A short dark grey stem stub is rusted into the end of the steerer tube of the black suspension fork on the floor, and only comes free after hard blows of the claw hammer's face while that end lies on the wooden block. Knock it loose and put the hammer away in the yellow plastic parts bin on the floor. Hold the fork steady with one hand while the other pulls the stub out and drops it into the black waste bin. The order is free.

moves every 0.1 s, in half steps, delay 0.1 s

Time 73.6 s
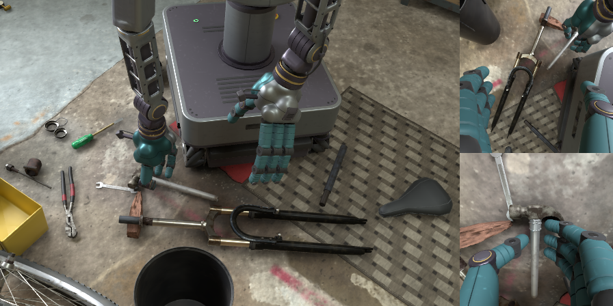C550 R461842508499600501527500596034t500468732i537530734m500530735r463531735e459644510 L533765483468594487463500593202t500619732i537383735m500384735r463383734e564571493

R500502500
R499504502
R499502502
R499504502e499510508
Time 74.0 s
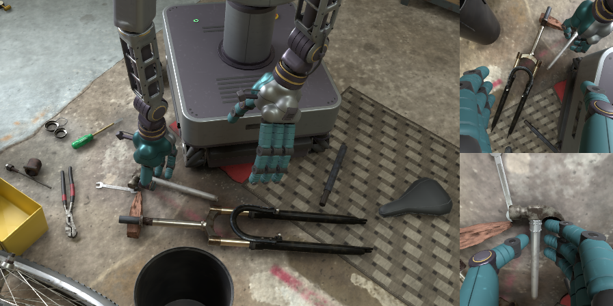C550 R461843508499600501527500596034t500468732i537530734m500530735r463531735e459645511 L533765483468594487463500593202t500619732i537383735m500384735r463383734e564571493

R500504500e493510512
R500504500e484512517
R500496500e511502500
hold
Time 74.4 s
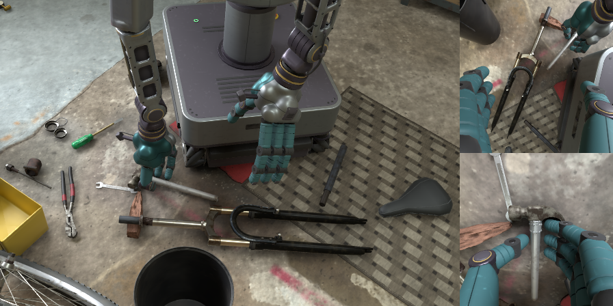C550 R461844508499600501527500596033t500468731i537530734m500530735r463531735e457646512 L533765483468594487463500593202t500619732i537383735m500384735r463383734e564571493

Ri500501501
Ri500501500
Rt500499500
hold
R501496503t500504500i500496500m500495500r500495500
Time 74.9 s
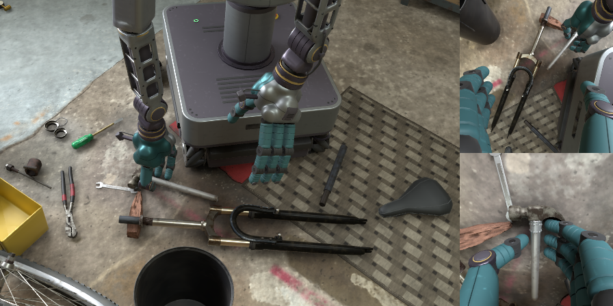C550 R461844508499600501527500596034t500467732i537530734m500530735r463530735e459645512 L533765483468594487463500593202t500619732i537383735m500384735r463383734e564571493

R501496503499500502500
R501498503m500495500r500495500
Rt500505500i500496500m500495500r500495500
Rt500499500i500496500m500495500r500495500
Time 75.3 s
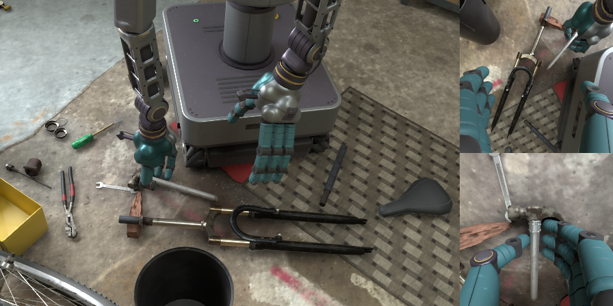C550 R461844509498600500527500596026t500470732i537526734m500525735r463527735e459645511 L533765483468594487463500593202t500619732i537383735m500384735r463383734e564571493

R500498500t500499500i500496500m500495500r500494500
Rt500499500i500496500m500495500r500493499
Ri500496500m500495500r500493499
Ri500496500m500495500r500493499
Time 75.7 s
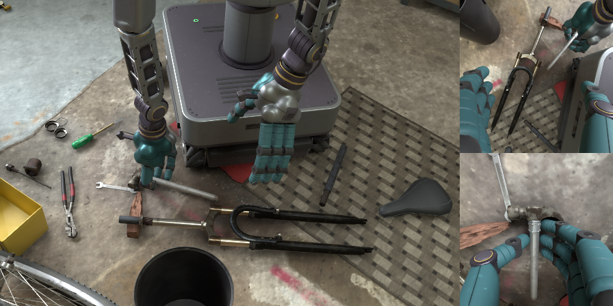C550 R461844509498600501527500596021t500470732i537521734m500519735r463522735e459645511 L533765483468594487463500593202t500619732i537383735m500384735r463383734e564571493

Ri500496500m500499500r500495500
Ri500500501m500500499r500495500
Rt500503499i500499500m500497499r500499500
Rt500510497i500496498m500493498r500496498
Rt500517494i500492497m500489497r500493497
Rt500520493i500491496m500489496r500491496
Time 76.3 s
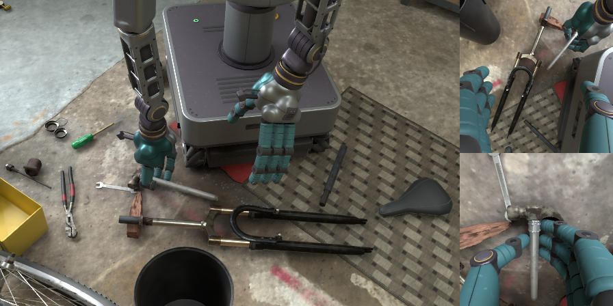C550 R461844509498600500527500596018t500471732i537519734m500517735r463517734e459645511 L533765483468594487463500593202t500619732i537383735m500384735r463383734e564571493

Rt500519493i500490497m500488496
R500496500r500491497
R500494500
R500492500
R500488500
R500484500
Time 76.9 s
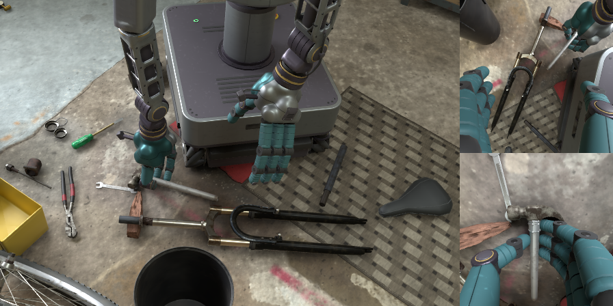C550 R461844509498600500527500596017t500472732i537518735m500517735r463517734e459645511 L533765483468594487463500593202t500619732i537383735m500384735r463383734e564571493

R500480500
R500478500
R501476498
R500474500
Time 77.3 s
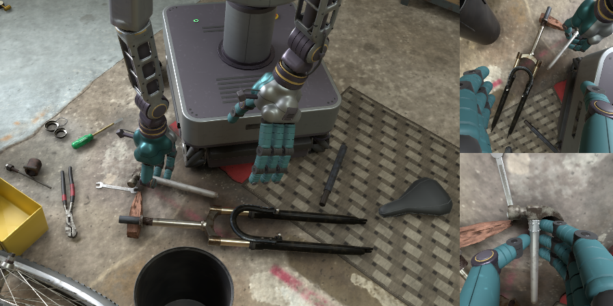C550 R461841509498600500527500596017t500472732i537518735m500517735r463517734e457643510 L533765483468594487463500593202t500619732i537383735m500384735r463383734e564571493

R500474500
R500478500
hold
hold
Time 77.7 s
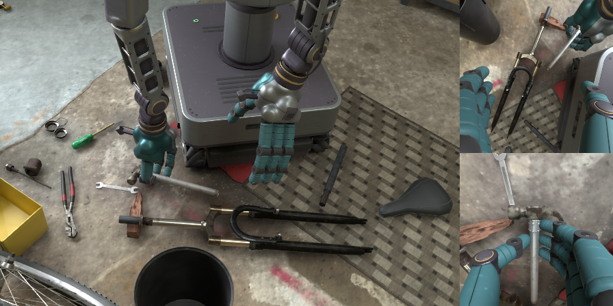C550 R461837509498600500527500596017t500472732i537518735m500517735r463517734e454640507 L533765483468594487463500593202t500619732i537383735m500384735r463383734e564571493

hold
hold
R496488498
R493480497
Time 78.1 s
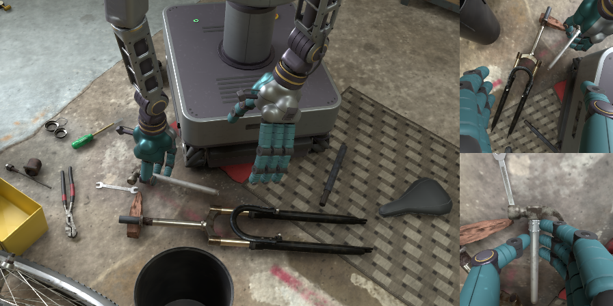C550 R461837509498600501527500596017t500472732i537518735m500517735r463517734e454640507 L533765483468594487463500593202t500619732i537383735m500384735r463383734e564571493

R487472495496496500500
R487468495493490497500
R481464492489488495500
R476460486487488495500
